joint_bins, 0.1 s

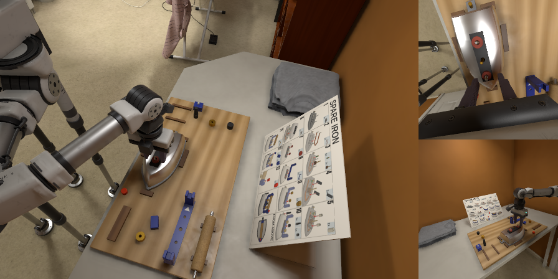R joints 71 94 -81 136 -81 93 -24, 569 -15 113, 1 1 -100, 100 0 1, 42. Torso joints 599. Base. Camera 786 -374 752, -10 59 -80, 96 27 7

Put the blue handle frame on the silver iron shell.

130 130 132 118 131 132 117 97 128 128 128 128
